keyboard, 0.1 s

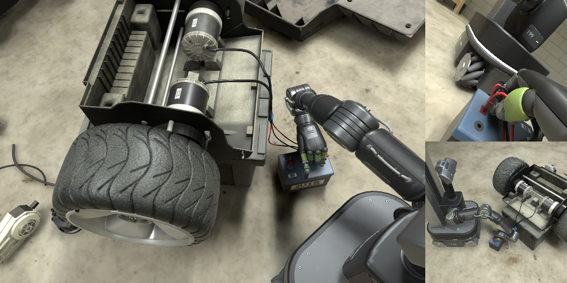R 240 989 447, 17 92 -35, 12 -37 -92, 0, tips 15 46 112, 19 65 113, 6 50 63, -12 48 56, -37 112 79. Camera 1119, -9 88 47, 99 10 0

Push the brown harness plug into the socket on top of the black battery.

> z2
